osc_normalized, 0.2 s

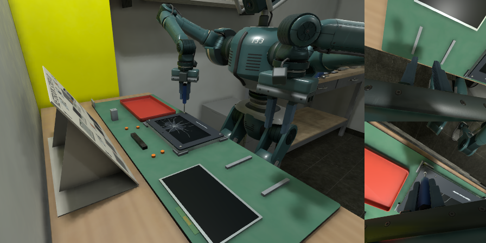R 341 -110 109, 0 0 -100, -69 72 0, 17. L 397 379 181, 0 0 -100, 15 -99 0, 30. Base. Camera 834 639 392, -49 -77 -41, -84 53 2

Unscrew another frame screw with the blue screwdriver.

[-0.002, 0.001, 0.002, -0.004, -0.002, 0.620, 1.00, 0.000, 0.000, 0.000, 0.000, 0.000, 0.000, 0.46, 0.000, 0.000, 0.000]
